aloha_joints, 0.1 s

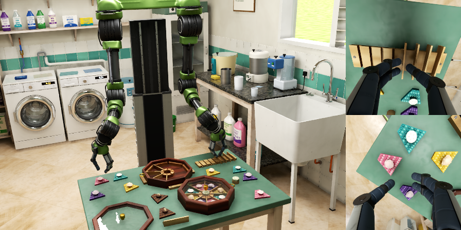R joints 7 2 84 -36 -104 -68, 431 -329 921, 0 0 -100, 54 84 0, 35, tips 0 -27 145, 12 25 147, -12 25 147. L joints 6 -18 95 -40 -83 -78, 313 317 869, 0 0 -100, -18 98 0, 10, tips 0 14 146, 12 -13 146, -12 -13 147. Torso joints 834. Base. Camera 2063 -218 1747, -93 15 -33, 17 98 -4
[0.108, -0.311, 1.653, -0.703, -1.441, -1.366, 0.08, 0.000, 0.014, 0.146, 0.012, -0.013, 0.146, -0.012, -0.013, 0.147, 0.126, 0.040, 1.472, -0.637, -1.807, -1.187, 0.28, 0.000, -0.027, 0.145, 0.012, 0.025, 0.147, -0.012, 0.025, 0.147, 0.834, 0.000, 0.000, 0.000]

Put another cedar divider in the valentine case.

[0.110, -0.306, 1.630, -0.705, -1.426, -1.355, 0.08, 0.000, 0.014, 0.145, 0.012, -0.013, 0.146, -0.012, -0.013, 0.147, 0.126, 0.041, 1.471, -0.637, -1.807, -1.187, 0.28, 0.000, -0.027, 0.145, 0.012, 0.026, 0.147, -0.012, 0.026, 0.147, 0.834, 0.000, 0.000, 0.000]
